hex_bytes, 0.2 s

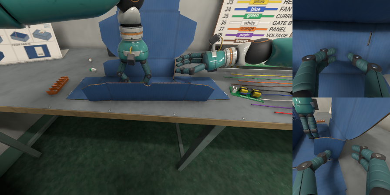R 139 175 391, -90 33 28, 27 -8 96, 51, tips 0 -34 145, 12 34 147, -12 34 147. L -40 206 310, -1 100 1, -100 -1 2, 27, tips 0 24 144, 12 -21 145, -12 -21 145. Base. Head 0 42. Camera 1024, 0 67 74, 100 0 0

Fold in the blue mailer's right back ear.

8297C08A583A8407A2AC380084E7F38007C07F38007BF7F3800800800800800800BAA800800800800800800800800800800800800800800
